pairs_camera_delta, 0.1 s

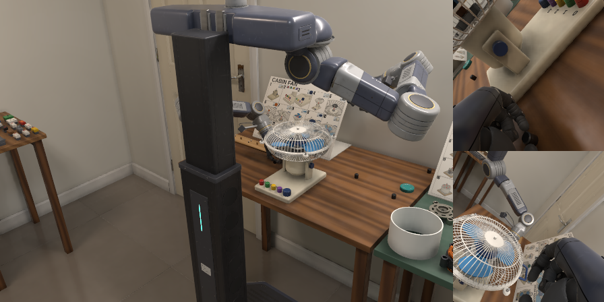R 435 -142 1364, -15 78 61, -69 -53 50, 8, tips 18 30 107, 18 63 108, 6 43 74, -10 40 66, -21 39 59. L 208 49 1720, 17 89 42, -57 -26 78, 9, tips 17 -29 106, 18 -63 108, 6 -43 74, -10 -40 66, -21 -39 60. Base. Camera 811, -6 -90 -44

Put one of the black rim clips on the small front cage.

R: position x=+0 y=+0 z=+0 grip=+1 thumb thumb_x=+0 thumb_y=+0 thumb_z=+0 index index_x=+0 index_y=+0 index_z=+0 middle middle_x=+0 middle_y=+1 middle_z=-1 ring ring_x=+0 ring_y=+0 ring_z=+0 little little_x=-1 little_y=+0 little_z=+0 | L: position x=+0 y=+2 z=+1 grip=-4 thumb thumb_x=+1 thumb_y=-2 thumb_z=+0 index index_x=+1 index_y=+5 index_z=+0 middle middle_x=-1 middle_y=+0 middle_z=+0 ring ring_x=+0 ring_y=+0 ring_z=+0 little little_x=+0 little_y=+1 little_z=-1 | base forward=+0 left=+0 turn_left=+0.0
